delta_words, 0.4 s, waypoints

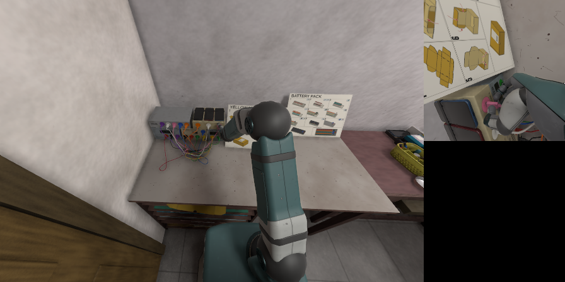R 43 610 683, -37 10 92, 23 97 -1, 7, tips 18 31 107, 18 63 108, 7 43 72. Base. Camera 757, 0 74 68, 100 0 0

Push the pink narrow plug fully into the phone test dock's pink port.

R left 2 down 1 near 11 tipnear 3 tipright 1 open 1t500500499i500500500m499501507 B500500500
